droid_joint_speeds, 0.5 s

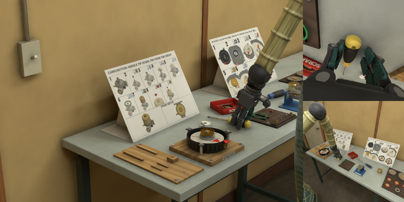R joints 142 35 -6 124 -116 -15 84, 632 -424 26, 32 -1 -95, 1 100 -1, 52. Torso joints 655. Camera -315 1297 809, 60 -73 -34, -77 -63 -1

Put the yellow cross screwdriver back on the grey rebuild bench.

[0.10, -0.13, -0.10, 0.05, 0.03, 0.11, 0.04, 0.43, -0.001]
